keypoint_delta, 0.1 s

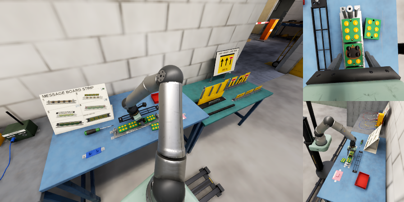R -79 671 536, 31 94 14, 43 -1 -90, 72. Base. Camera 713, 0 66 75, 100 0 0

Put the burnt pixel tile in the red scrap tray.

R500500500517499464483500536 B500500500
